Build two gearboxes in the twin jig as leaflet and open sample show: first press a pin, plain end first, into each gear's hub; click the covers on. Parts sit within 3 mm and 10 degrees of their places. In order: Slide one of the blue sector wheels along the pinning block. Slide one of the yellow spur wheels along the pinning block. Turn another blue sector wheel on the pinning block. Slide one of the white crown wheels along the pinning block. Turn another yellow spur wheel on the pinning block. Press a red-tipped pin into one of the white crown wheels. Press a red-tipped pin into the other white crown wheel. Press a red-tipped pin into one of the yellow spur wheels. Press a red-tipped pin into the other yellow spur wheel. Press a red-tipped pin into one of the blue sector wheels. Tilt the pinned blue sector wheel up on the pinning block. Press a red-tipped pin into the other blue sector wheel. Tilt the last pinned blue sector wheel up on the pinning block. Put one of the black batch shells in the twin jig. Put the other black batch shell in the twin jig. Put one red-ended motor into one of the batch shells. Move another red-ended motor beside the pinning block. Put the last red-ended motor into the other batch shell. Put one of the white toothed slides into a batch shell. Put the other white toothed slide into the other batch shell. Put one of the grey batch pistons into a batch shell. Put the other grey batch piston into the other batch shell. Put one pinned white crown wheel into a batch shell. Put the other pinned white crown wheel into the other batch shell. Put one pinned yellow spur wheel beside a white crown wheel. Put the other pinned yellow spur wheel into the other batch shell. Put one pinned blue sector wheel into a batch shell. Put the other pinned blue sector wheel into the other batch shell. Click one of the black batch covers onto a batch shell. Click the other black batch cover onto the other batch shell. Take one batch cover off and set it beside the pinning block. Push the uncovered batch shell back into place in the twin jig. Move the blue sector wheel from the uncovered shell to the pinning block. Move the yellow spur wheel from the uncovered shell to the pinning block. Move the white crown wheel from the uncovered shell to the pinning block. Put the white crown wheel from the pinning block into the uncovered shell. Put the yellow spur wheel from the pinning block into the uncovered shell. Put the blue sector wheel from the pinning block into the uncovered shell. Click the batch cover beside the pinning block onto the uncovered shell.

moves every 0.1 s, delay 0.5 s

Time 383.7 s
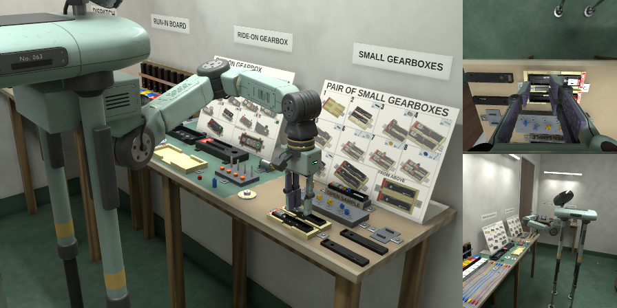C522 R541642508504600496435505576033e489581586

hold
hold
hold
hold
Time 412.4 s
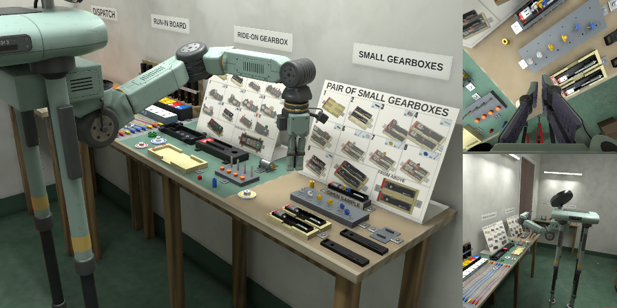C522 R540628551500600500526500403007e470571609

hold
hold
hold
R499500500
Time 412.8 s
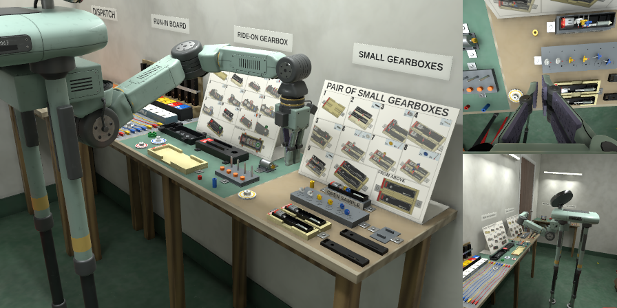C522 R539627557500600500564500423007e467571612

R499500501 B500499500
R499500502 B500498500
R499500502 B500497500
R498500502 B500496500
R497500503 B500495500
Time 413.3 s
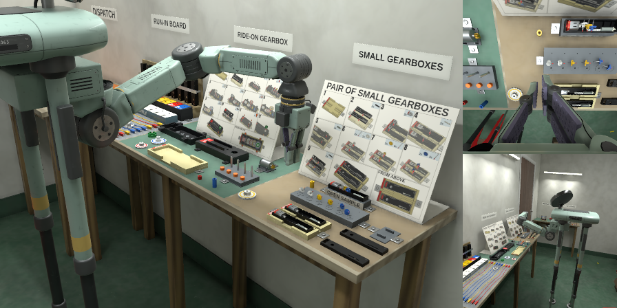C522 R538627557500600500565500424007e468571612

R496500504 B500494500
R496500505 B500494500
R496500506 B500493500
R496500506 B500493500
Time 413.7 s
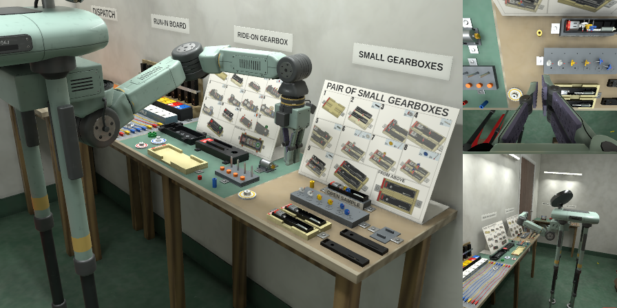C522 R539627557500600500565500424007e468571612

R495500506 B499492500
R494500507 B499491500
R494499508 B500490500
R494500508 B500490500
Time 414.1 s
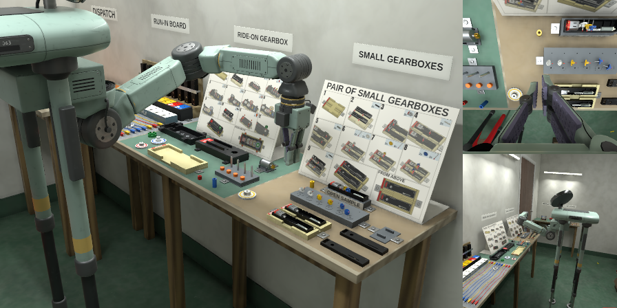C522 R539627557500600500565500424007e467571612

R493500509 B500489500
R492500509 B500488500
R492500509 B500487500
R493501510 B499487500
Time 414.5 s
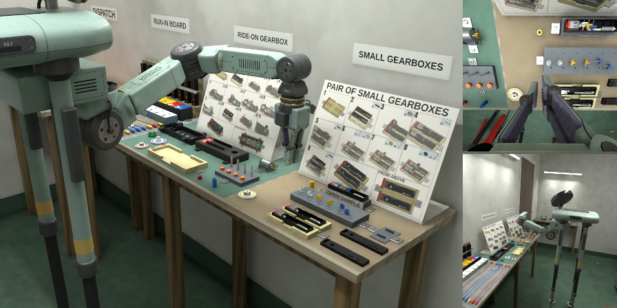C522 R538627556500600500565500424007e467571611

R492500510500500500500 B499487500
R491499511 B499486500
R491500511 B500485500
R491500512 B500485500
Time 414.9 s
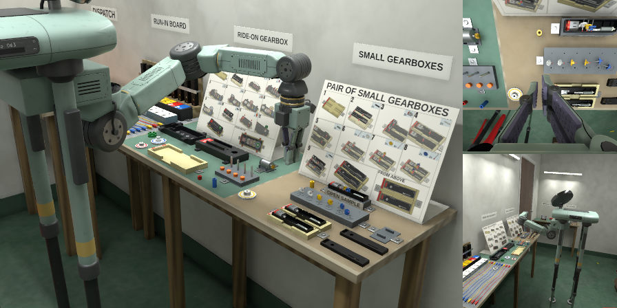C522 R539627557500600500565500424007e466571611

R491500511 B500485500
R490500512 B499484500
R490500513 B499483500
R490500513 B500483499
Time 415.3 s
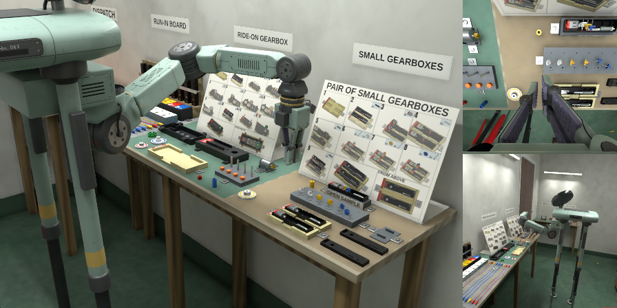C522 R539627557500600500565500424007e465571609

R490500513 B500483499
R489501513 B500483500
R489500513 B499483501
R489499514 B499482500
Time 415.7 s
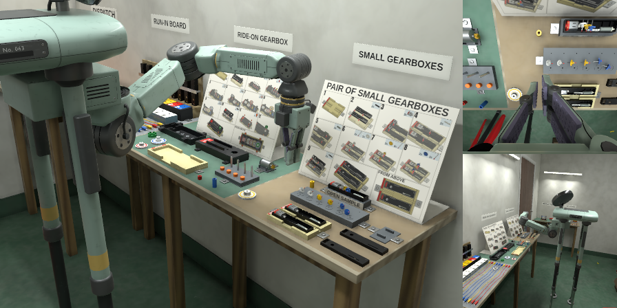C522 R539627556500600500565500424007e464571607

R489500514 B499482500
R489500513 B500482500
R489500514 B500482500
R488500514 B500482500
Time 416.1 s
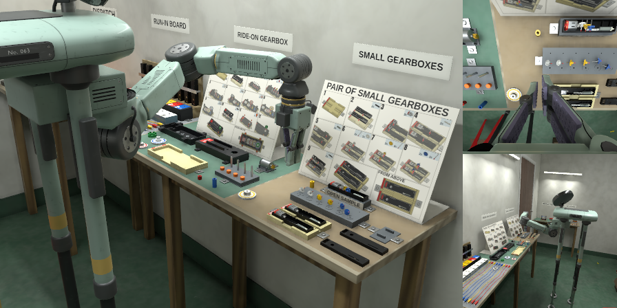C522 R539627556500600500565500424007e463571605

R489501514 B499482500
R489500514 B499481500
R489500513e486505506 B500482500
R489500514 B500482500
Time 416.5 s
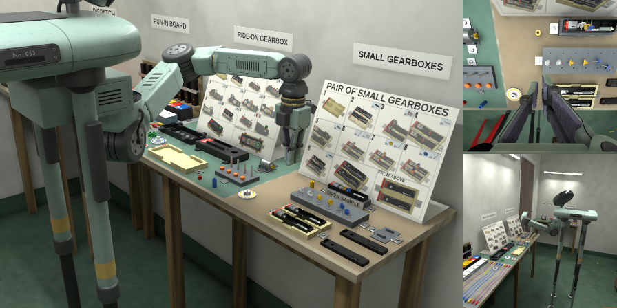C522 R539626556500600500565500424007e461571602

R489500514 B500482499
R489500513 B499482499
R489500513 B499483500
R490500514 B499483500
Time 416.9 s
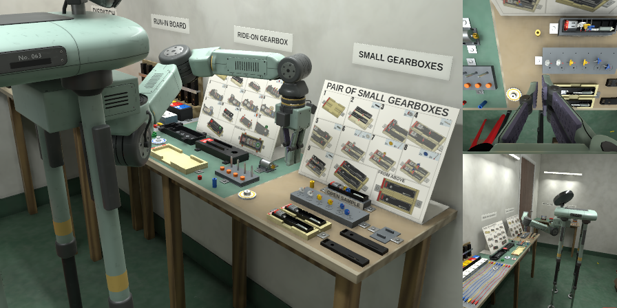C522 R539626556500600500565500424007e459572598

R490500514 B500483500
R490500512 B500483500
R490500512 B500483500
R490500512 B499484500
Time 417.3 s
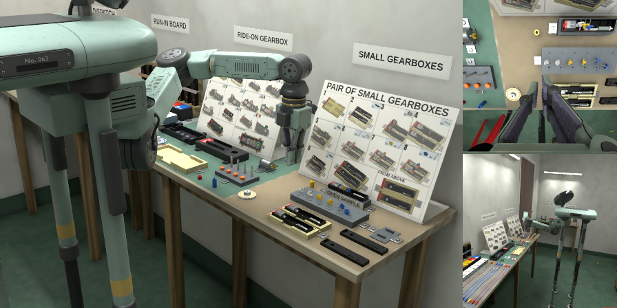C522 R539627555500600500564500424007e458573594

R491500512 B499485500
R490500512 B500485500
R491500511 B500485500
R492501510 B500486500
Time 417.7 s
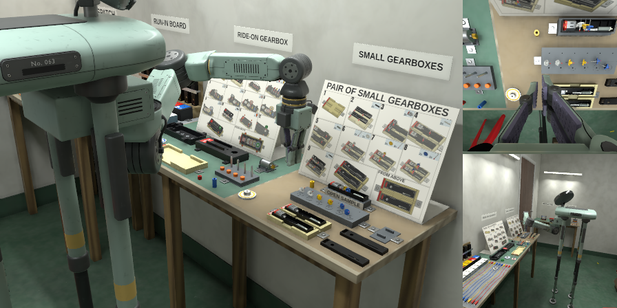C522 R539627555500600500564500424007e456574590

R492500510 B499487500
R492500510 B500487500
R493500510 B500488500
R493500509 B500488500
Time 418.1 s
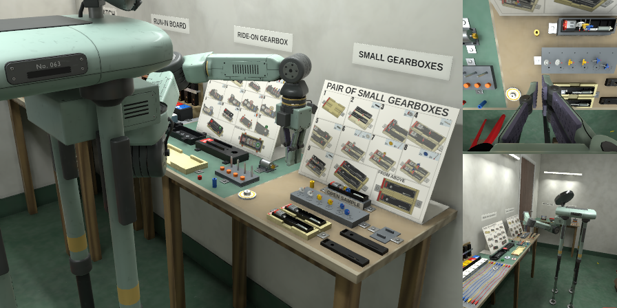C522 R539627555500600500564500424007e455575586

R493500508 B499489500
R493499508 B499490500
R494500507 B500491500
R495500507 B500491500
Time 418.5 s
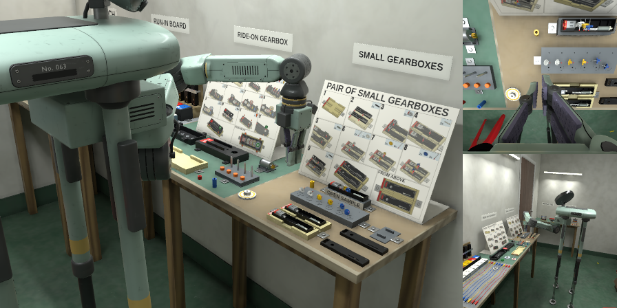C522 R540627555500600500564500424007e454575582

R495500506 B500491500
R495500506 B500492500
R495500505 B500493500
R497500505 B500494500
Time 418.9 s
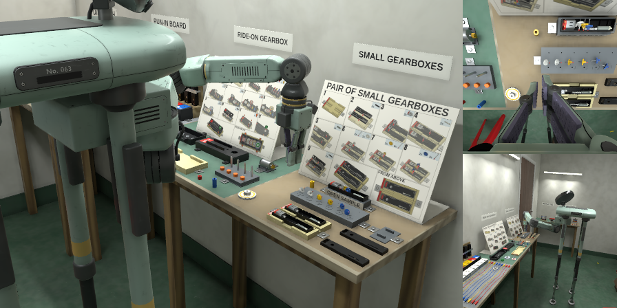C522 R539627555500600500564500424007e453576579

R497500504 B500495500
R498500503 B500496500
R498500502 B500497500
R498500502 B500497500
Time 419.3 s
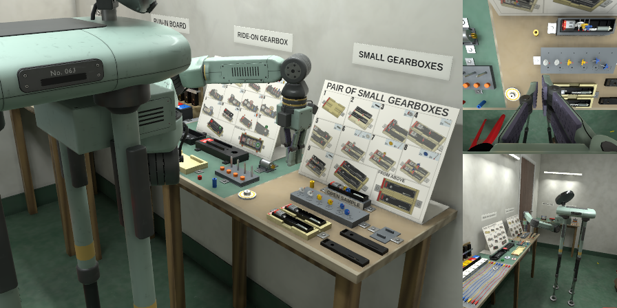C522 R540627555500600500564500424007e452576576

hold
R499500501
hold
hold
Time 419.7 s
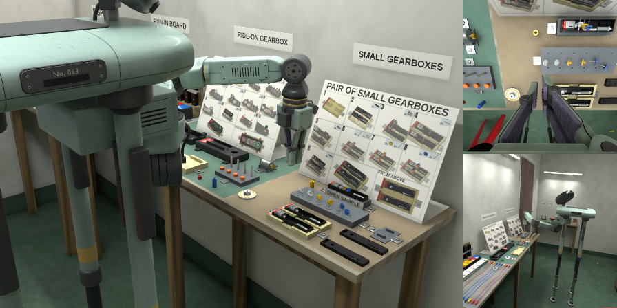C522 R540627555500600500564500424007e452577575

hold
R500504503494500495500
R499509505489500491500
R498512507486500488500
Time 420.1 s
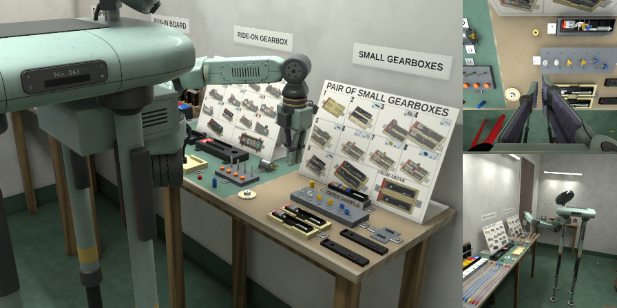C522 R540627555500600500564500424007e452577575

R498512507486500488500
R499511506486500488500
R499510506486500489500
R499510506487501489500
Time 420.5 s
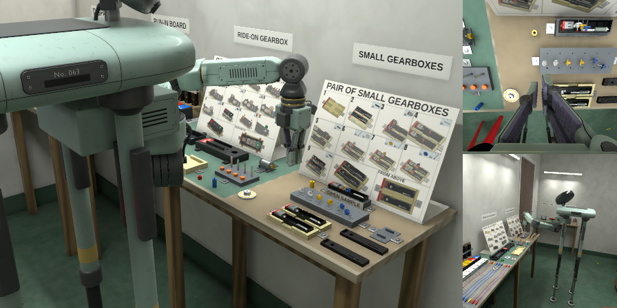C522 R540628556506600492564490424007e448582575

R499511507487501489500
R498511507486500488500
R498511507486500488500
R498510506487500489500
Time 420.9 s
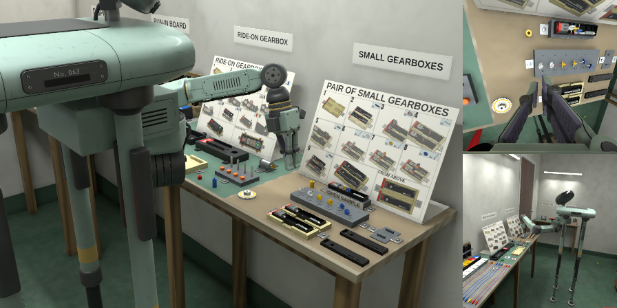C522 R539633559523593472560464429007e437597576

R499509506488500490500
R500505504492500493500
R500502502
hold
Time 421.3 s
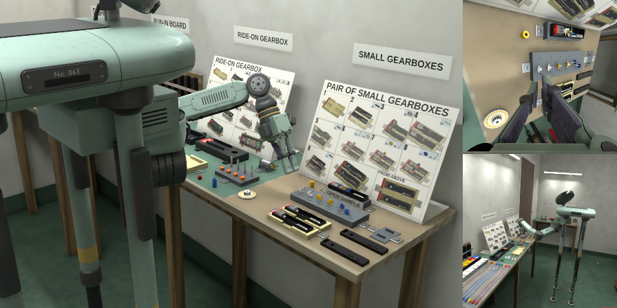C522 R538637562537581455551441437007e430613573

hold
hold
hold
hold
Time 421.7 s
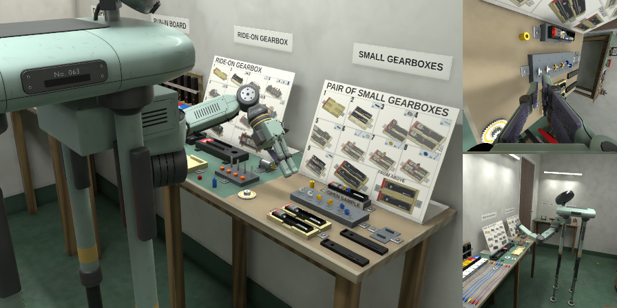C522 R538640563545570445545429445007e428623570

R510505502
R519511503
R521514500500501501500
R516514496
R511511494
R506508495
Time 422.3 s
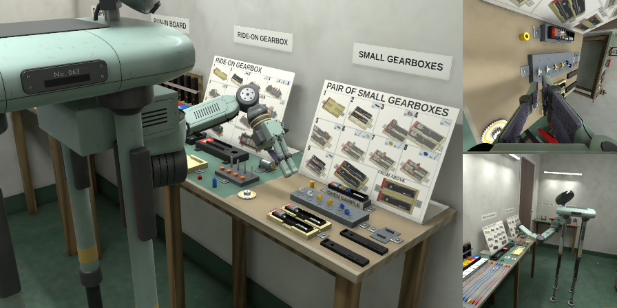C522 R539640564545571446545429445007e429623571

R504506495
R503505496
R502503497
hold
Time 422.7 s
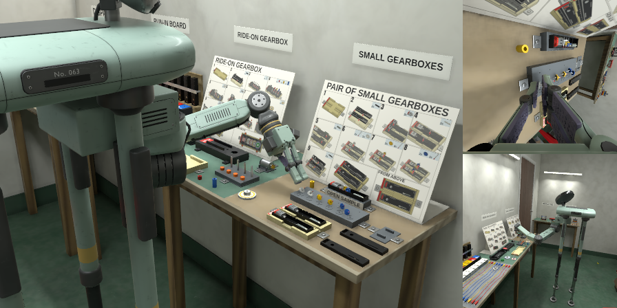C522 R546646563544571445545430445007e435624572

R500500500
hold
hold
hold
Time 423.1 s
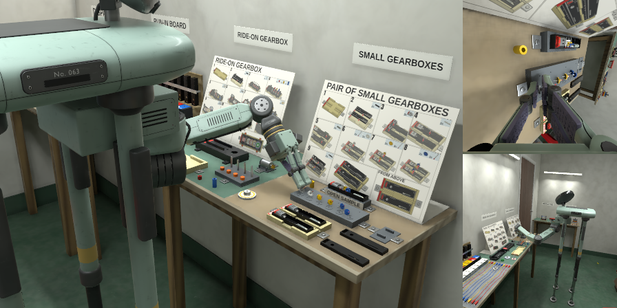C522 R548648561544571445545430445007e436625572

R500500500500500500493
hold
hold
hold
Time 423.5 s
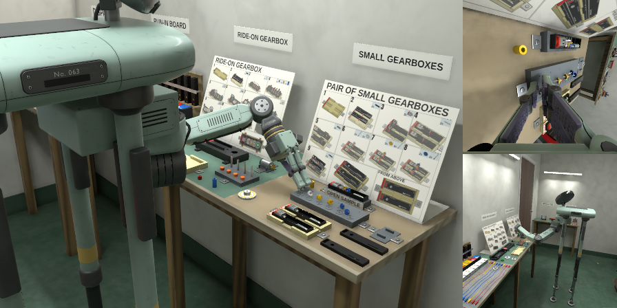C522 R548648561544571445545430445007e436625572

hold
hold
hold
hold
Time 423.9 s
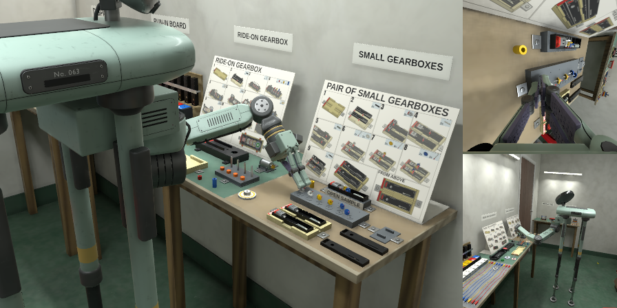C522 R548648561544571445545430445002e436625572

hold
hold
R499489498504503499500
R498479494508508498500
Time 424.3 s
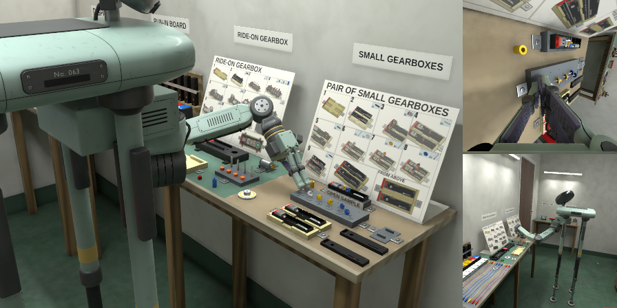C522 R548648561544571445545430445001e436625572

R496477485516515497500
R494482477521521496500
R492490471523524497500
R491496469522525498500
R491499467521527499500e515484505
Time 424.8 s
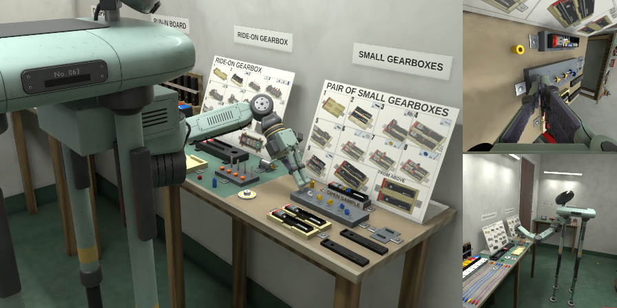C522 R547644560543574447541432439001e436622573

R491500467520527500500e519483505
R491501468519528502500
R490501467518529503500
R491500467516529504500
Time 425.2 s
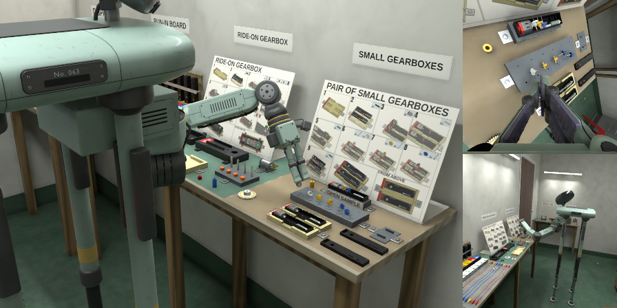C522 R544639549531587461514455411001e439612575

R491501467515529505500
R491504468515530507500
R492507470513529508500
R494512479510524507500
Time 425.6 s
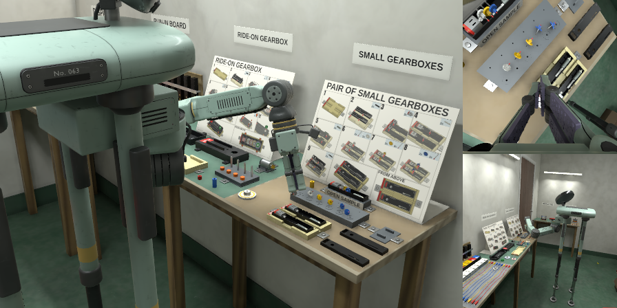C522 R540639535517596478475482405001e448604578

R497515490506516506500
R498511497503508503500
R500505500501503501500
hold
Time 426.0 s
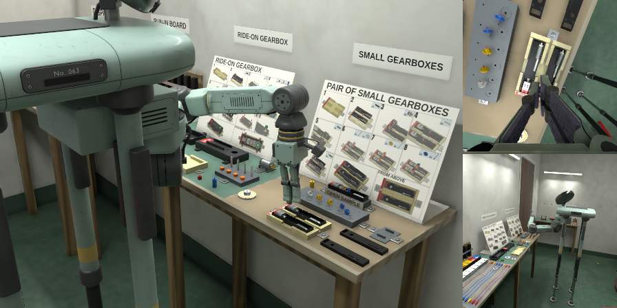C522 R537641522502600495438497422001e464594578

R500500500
hold
hold
hold
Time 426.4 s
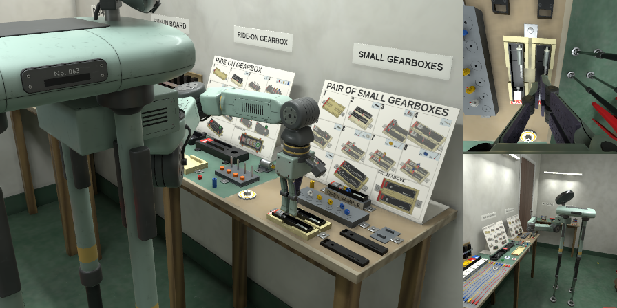C522 R536645519496600502427498432001e470593577

hold
R501502500
R501504499500500499500
R501504499
R501504500
R501505500
R500506500
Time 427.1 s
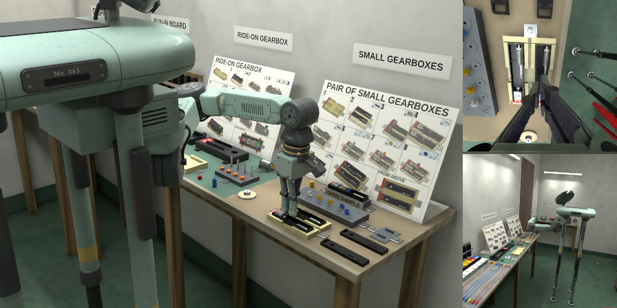C522 R536645519496600501427498432001e470593577

R500504500
hold
hold
R500500500
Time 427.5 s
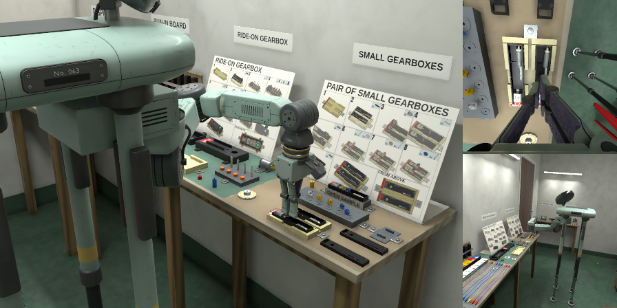C522 R536647519497600502427499432001e470594577

hold
hold
hold
hold
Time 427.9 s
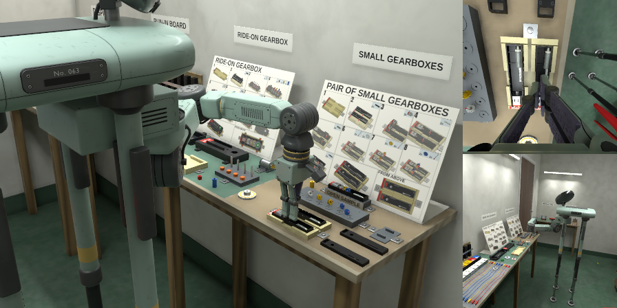C522 R536648519497600501427499432001e470595577

R500500500500500500510
R500500500500500500504
R500498500
R500495500
R500490500
R499486501
R497484504
R494483508
R491485511e482482499
R490489512e478480499
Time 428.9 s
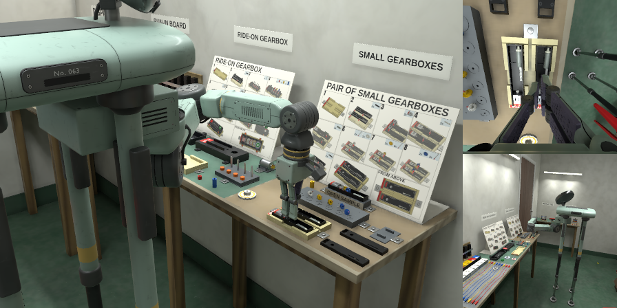C522 R536646519497600501427499432010e470594577

R491494509e483488499
R496498504
R499500501
hold
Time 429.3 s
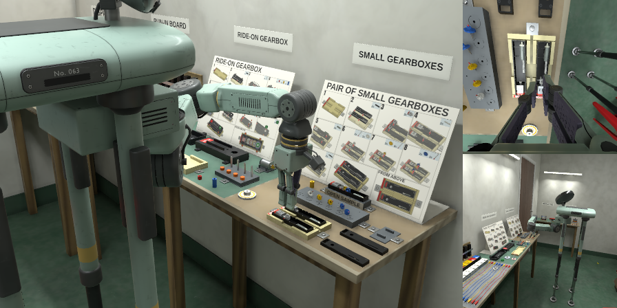C522 R534639522497600501427499432010e466589577

hold
R503500509495488496503
R506501518490476493500
R507501524487470492497
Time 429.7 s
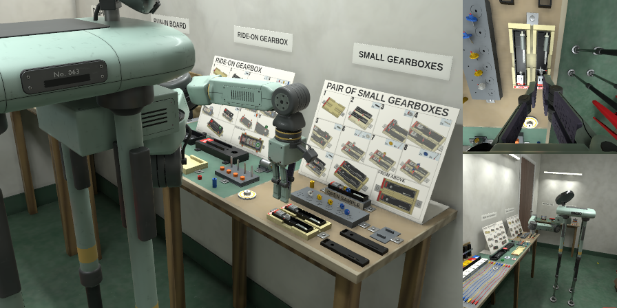C522 R532638524497600501427499432010e461586577

R508501524486470492500
R509501524485469493500
R508501524483470495500
R508501524482470497500
R508501524481471498500
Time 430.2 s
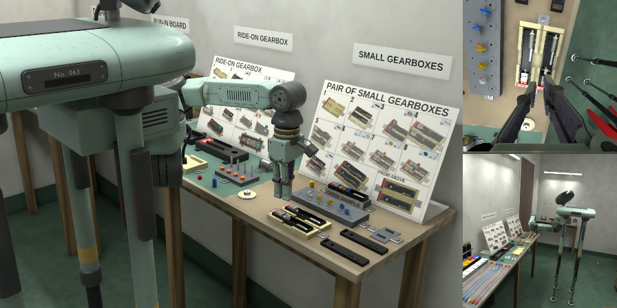C522 R533638529504600492443496418013e451591577

R508500523480472499500
R508500523479473500500
R508501524478473501500
R507502524477474502500
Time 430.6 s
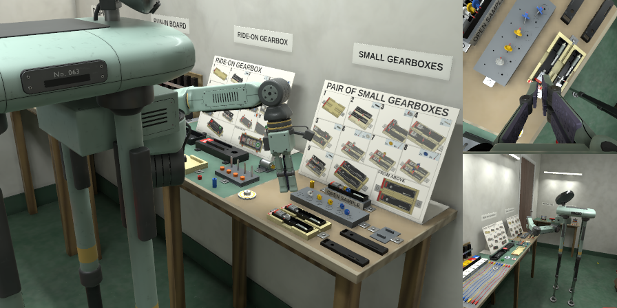C522 R537638539520595475483478404007e438601576

R507504521477477503500
R506505518480481504500
R504504510488488503500
hold
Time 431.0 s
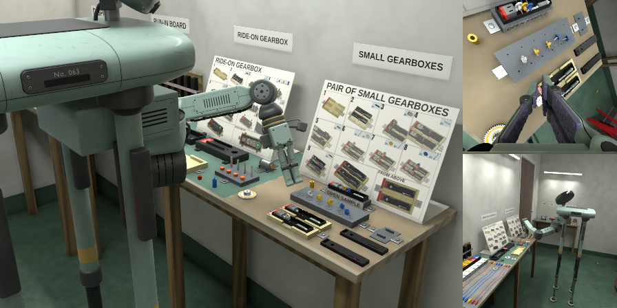C522 R540638549534584458520450416007e431610573

hold
hold
hold
hold
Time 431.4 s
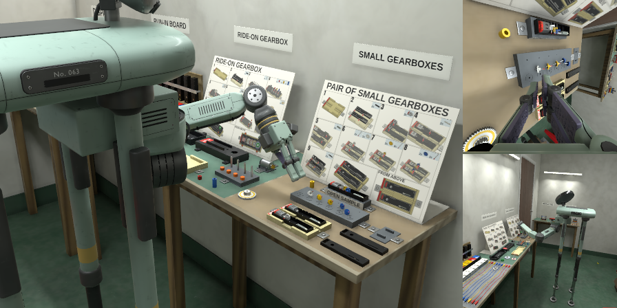C522 R543640557545572447545430444007e429617572

hold
R510505502499501500500
R519511503
R521514500500501500500
R515513497
R510510495
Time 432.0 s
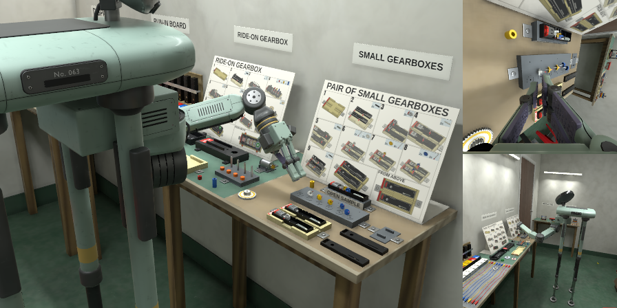C522 R543640557546571447547430446007e428617572

R506508495
R504506495
R503505496
hold
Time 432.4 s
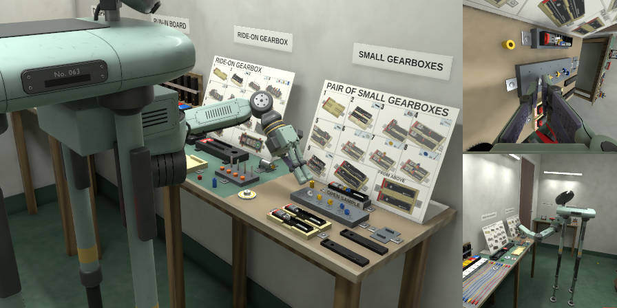C522 R550644558545571446546430446007e435618574

hold
hold
R500500500500500500494
hold
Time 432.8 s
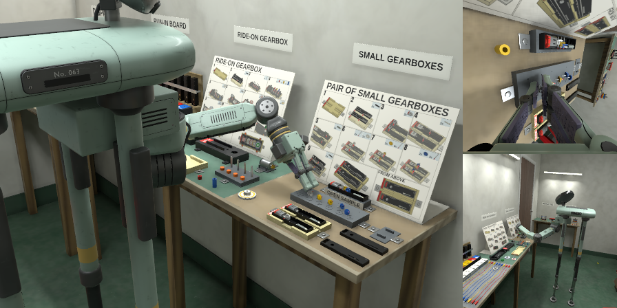C522 R552648556545571446546430446007e437620574

hold
hold
hold
hold
hold
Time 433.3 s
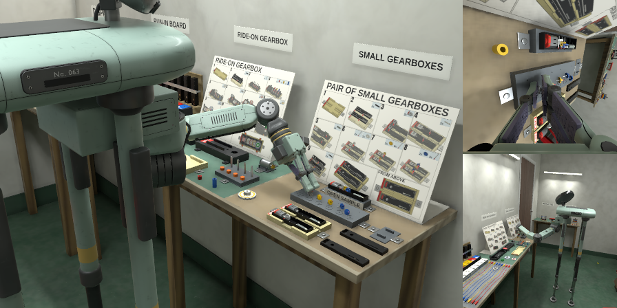C522 R552648555545571446546430446004e437620574

hold
hold
hold
R500491499504504499500
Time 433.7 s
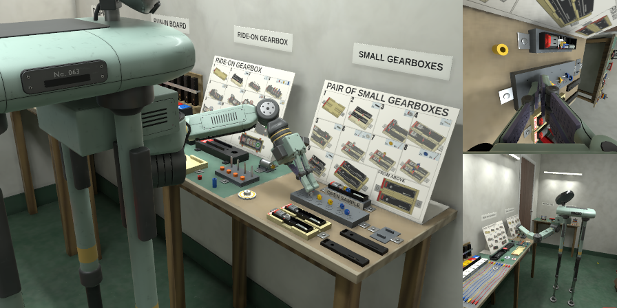C522 R552648555545571446546430446002e437620574

R499482497508508498500e506487504
R498479491515514497500e508482505
R496483485521520497500
R495488481523524497500
R495493479522526498500
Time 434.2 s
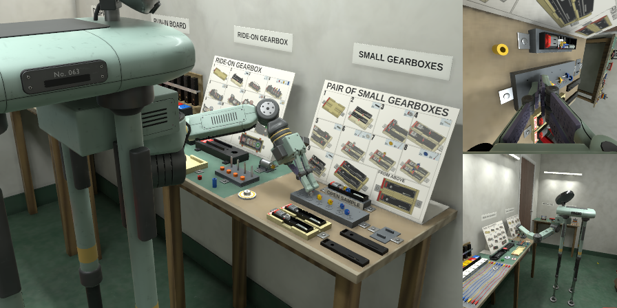C522 R552647555545572447544430444001e437619574

R494498478521526499500
R494499477520527500500
R494500476519528502500
R494500477518528503500
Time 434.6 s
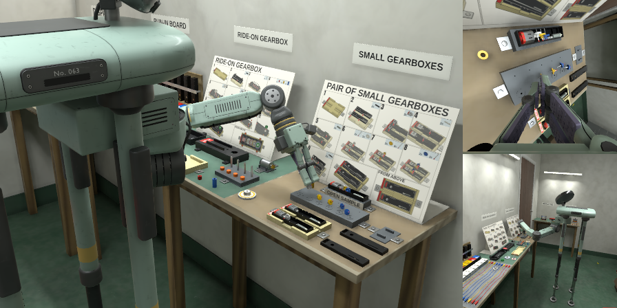C522 R551640550535583457523448418001e441609576

R494501477517529504500
R494502477516529505500
R495504478514529507500
R495507480513529508500
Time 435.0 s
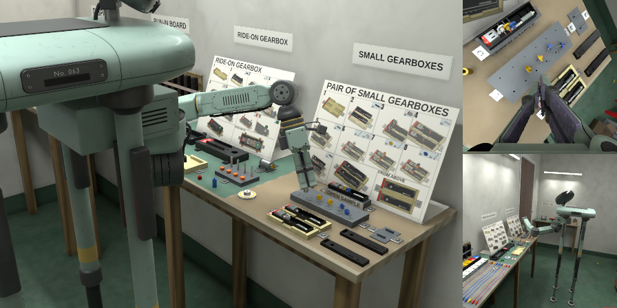C522 R548639540521594472487475404001e449600578

R496512486510525507500
R498515493507519506500
R499511498504511504500
hold
